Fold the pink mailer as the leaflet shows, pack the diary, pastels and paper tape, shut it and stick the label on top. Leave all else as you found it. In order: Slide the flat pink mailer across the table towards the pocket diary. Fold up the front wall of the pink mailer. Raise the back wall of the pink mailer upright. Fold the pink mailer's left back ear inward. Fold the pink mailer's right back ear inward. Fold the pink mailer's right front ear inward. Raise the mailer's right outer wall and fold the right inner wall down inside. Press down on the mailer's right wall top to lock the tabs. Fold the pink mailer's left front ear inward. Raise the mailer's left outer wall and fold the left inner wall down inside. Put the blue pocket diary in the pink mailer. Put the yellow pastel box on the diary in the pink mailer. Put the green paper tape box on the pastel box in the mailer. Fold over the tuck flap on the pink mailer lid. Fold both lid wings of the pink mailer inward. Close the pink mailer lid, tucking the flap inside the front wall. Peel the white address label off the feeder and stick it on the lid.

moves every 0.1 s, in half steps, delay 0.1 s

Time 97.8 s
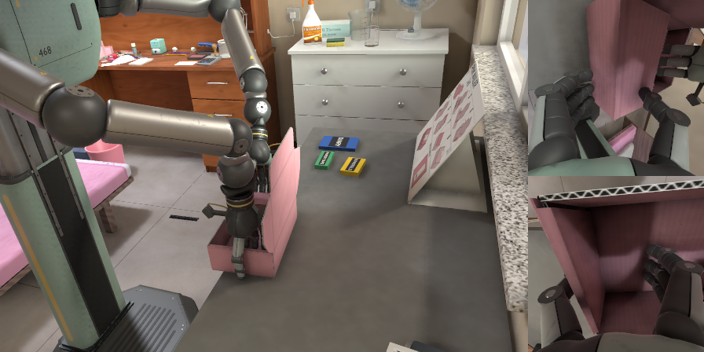C529 R478666445500600499527500596085t500448645i523551647m500551647r477551647e420561414 L482656492491575434476434429067t500544645i523459647m500460647r477459647e466551593

L498510496498500500500
L500502498t500499500
Lt500498500
Lt500501500
Ri500497501m500504501 L498500498504500500500t500501500i500504500m500504500r500504500
L500502498508500500500t500501500i500505500m500505500r500505500
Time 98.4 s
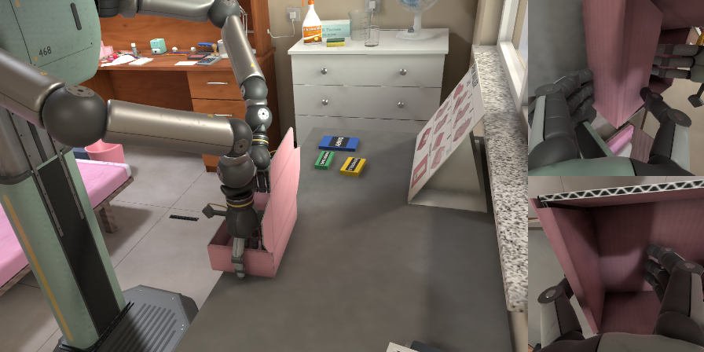C529 R478666445500600499527500596085t500448645i523551647m500551647r477551646e420561414 L482658491491572432476432431068t500546645i523459647m500460647r477459647e465553592

L500504496510500498500t500499500i500505500
L498504496512498496500t500499500i500505500m500505500r500505500
L498504494512498496500i500505500m500505500r500505500
Rr500498501 L498504496514500496500i500505500m500505500r500500499
Rm500505500 L498504496514500496500i500505500m500501500
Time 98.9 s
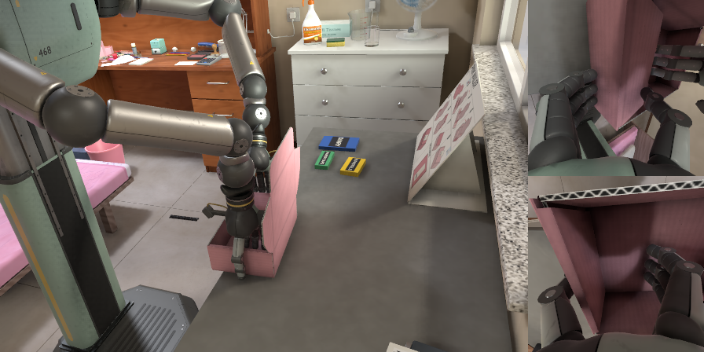C529 R478666445500600499527500596085t500448645i523551647m500551647r477551647e420561414 L482659491493578438476438425063t500546645i523466647m500465647r477464647e467552589

L500502496512500498500i500505500
L500502496512500498500t500494500i500503499m500504499r500503500
Rr500498500 L500504498510500496500t500493500r500504500
L500504498510500496500
L500502498510498498500t500494500i500503500m500504500r500504500
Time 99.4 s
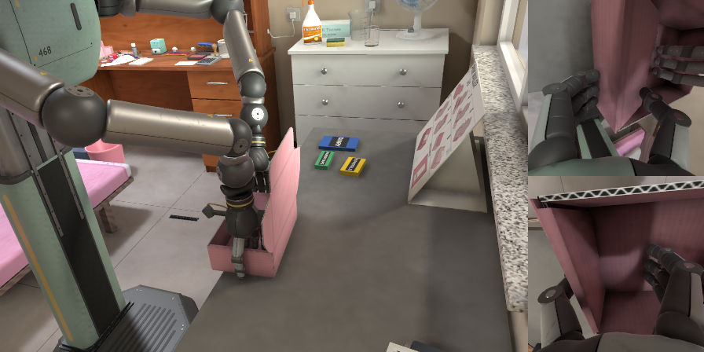C529 R478666445500600499527500596085t500448645i523551647m500551647r477551647e420561414 L482660490495585447474448419058t500544645i523469646m500468647r477466646e469550585

L500502498510498498500i500504500m500504500
L500502500510500498500t500495500m500504500r500503500
L500504500512500496500t500495500i500504500m500504500r500503500
L500504500512500496500t500495500i500504500m500504500r500503500
L500502498510500498500t500494500r500503500
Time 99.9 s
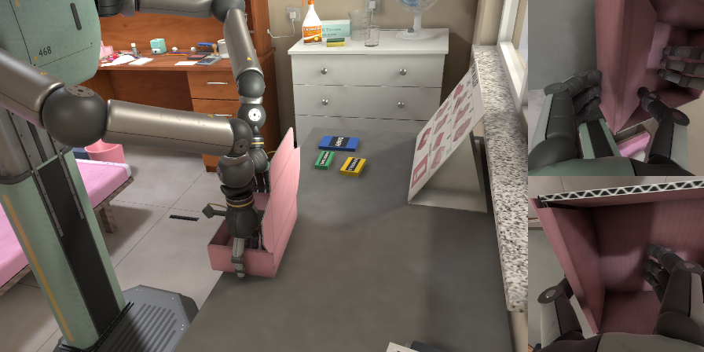C529 R478666445500600500527500596085t500448645i523551647m500551647r477551647e420561414 L482661491498589455473456414052t500541645i523472646m500471647r477470646e470548580

Ri500496500 L500502498510498498500t500494499i500504499m500504499
L500502500512498496500m500504499r500503500
L500502500514500496500t500495499i500504499m500505499
L500502500512500496500t500495500i500504500r500503500
L502502500512498496500
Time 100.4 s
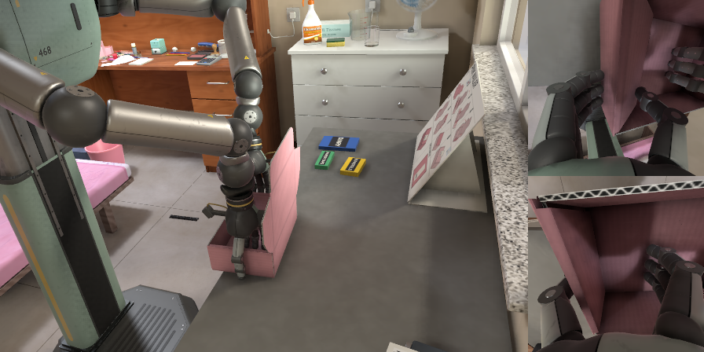C529 R478666445500600499527500596085t500448645i523551646m500551646r477551646e420561414 L482661491501593464472466410045t500537644i523475646m500475646r477474646e472547575

Ri500496501 L502502500512498498500t500495500i500503500
L502502500512500498500t500495500i500503500m500503500r500502500
Rm500506500 L500502500510500498500i500503500m500503500e504494470
L500502500510500496500t500495500m500503500r500502500
L500504500510500496500i500504500m500504500r500502500
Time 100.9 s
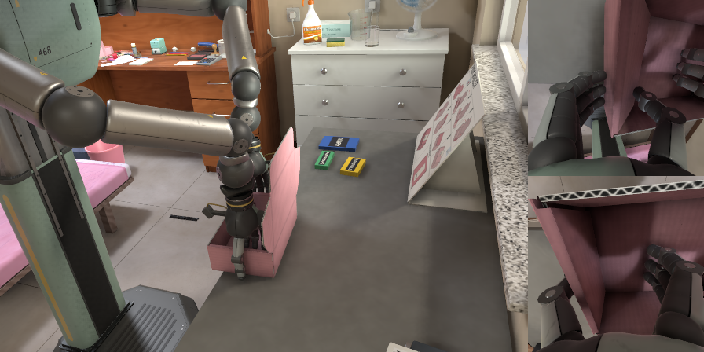C529 R478666445500600499527500596086t500448645i523551646m500551646r477551646e420561414 L482662491503596474472476407039t500534645i523478646m500478646r477476646e473545568

L500502500510498498500t500495499i500504499
L500502502508498498500t500495499i500504499m500504499r500503499
Ri500495501 L500502502508500498500t500494499i500504499m500504499
L500502502508500498500t500493499m500504499r500503499
L500500500508500498500t500493499i500503500r500503500
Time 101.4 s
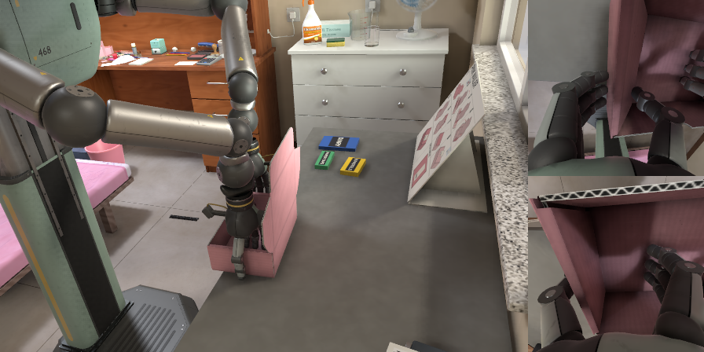C529 R478666445500600499527500596086t500448645i523551646m500551646r477551646e420561414 L482662492506598482472484405032t500532644i523482646m500481646r477479646e473544563

L500500500508500498500t500492498i500504499m500504499r500503500
Rr500497501 L500500500506500498500t500492498i500505499m500505499r500504500
Rm500505501 L500500502504500498500t500491498i500506499m500506499
L500500502504500500500t500491498m500506498r500504499
Lt500490498i500506499m500506499r500504499
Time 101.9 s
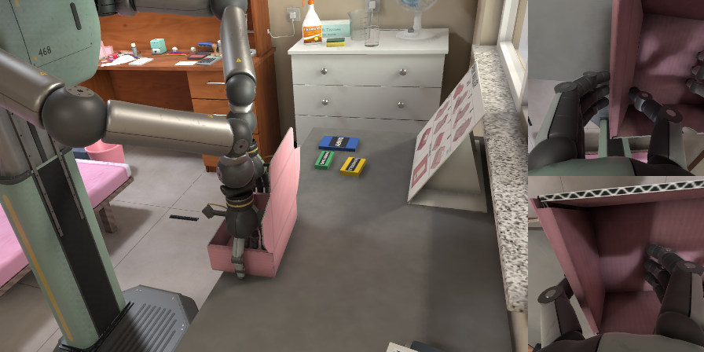C529 R478666445500600500527500596086t500448645i523551646m500551646r477551646e420561414 L482663492508599488472490404025t500527644i523484646m500484646r477483645e473544559

Ri500495501 Lt500490497i500507498m500507498r500505499
Rm500506500 Lt500490497i500508498m500508498r500505499
Ri500495501 Lt500489497i500508498m500509498r500506499
Lt500488497i500508498
Lt500487496i500509497m500509497r500506498
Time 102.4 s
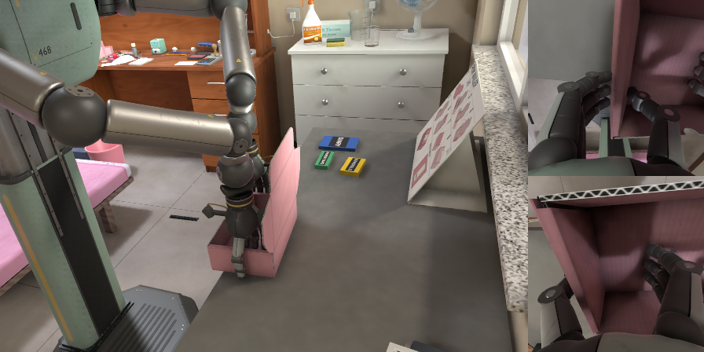C529 R478666445500600500527500596085t500448645i523551647m500551647r477551647e420561414 L483663493507599489472491404019t500524644i523487646m500487646r477486645e473544558

Lt500486496i500510497m500510497r500507498
Lt500485495m500511496r500508497
Lt500485495i500511496
hold
Lt500484494m500512495r500509496
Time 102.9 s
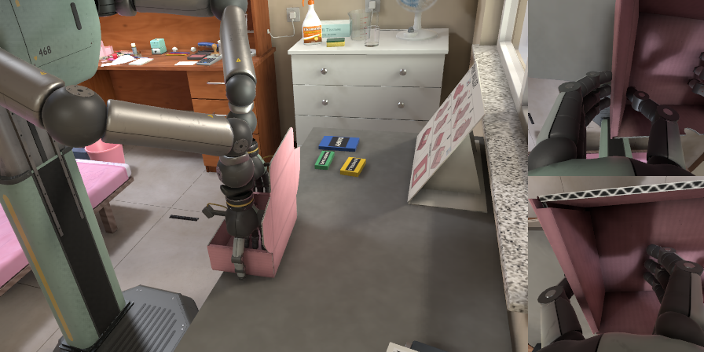C529 R478666445500600500527500596085t500448645i523551647m500551647r477551647e420561414 L483663493507599489472491404018t500523644i523487646m500487646r477487645e473544558

Rm500507500r500498500
Lt500482493i500512495m500513495
hold
L500498496494500500500t500481493i500513495r500510496
L500498498488500502500t500480492m500514494r500511496
L500498498482500504500
L500496498478502506500t500479492i500514495m500515494
Ri500494501 L500494498476502506500t500478491r500512496
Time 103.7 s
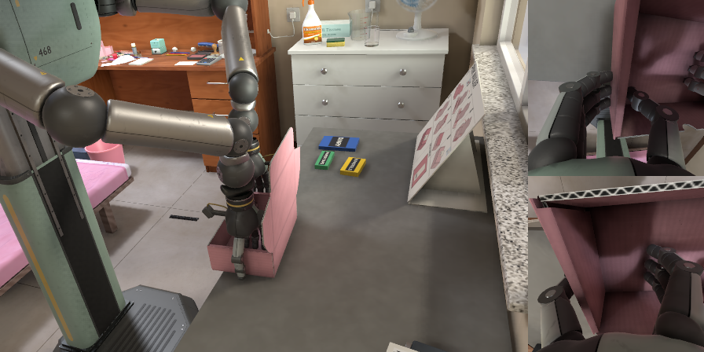C529 R478666445500600500527500596085t500448645i523551647m500551647r477551647e420561414 L483663493505598480473482405016t500522644i523488646m500488646r477488645e473544564

L498494496476502506500
L498492494476502506500
L498492492478502506500t500484492i500512495m500513494r500510496
L498490490482500504500t500484493i500515494m500517494r500514495
L498490490490500502500
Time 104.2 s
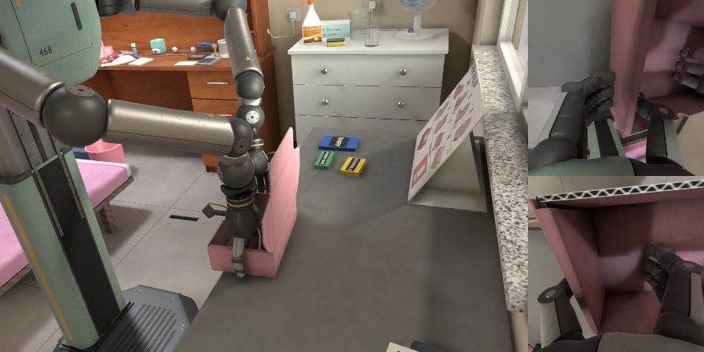C529 R478666445500600499526501596085t500448645i523551647m500550647r477550647e420561414 L483663494500593463473464411006t500515642i523491645m500491645r477490645e471547577

Rm500508500
Ri500496501r500499501 Lm500515493
Rr500500501 Lt500482491r500512495
Rr500501501
Ri500498500m500506499
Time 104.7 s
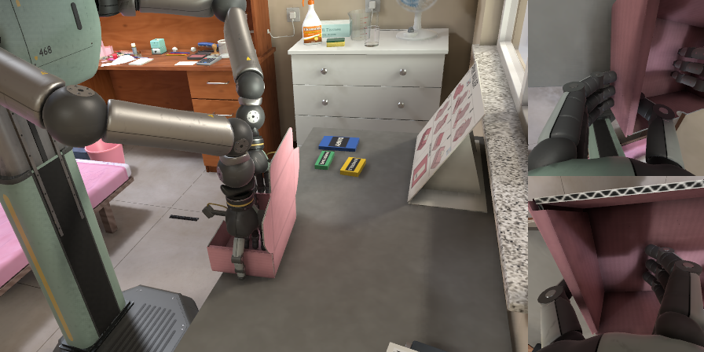C529 R478666445500600499526501596088t500447645i523549647m500553647r477549647e420561414 L483663494499592462473463411006t500516643i523493646m500492646r477492645e471547578

Rr500502500 L500492488500500500500
Rm500497500 L498494486508500498500
Ri500500501m500494500r500503500 L498496486514500494500
Ri500501501r500504501 L498498486518500494500
Rm500495500 L498502486522500494500
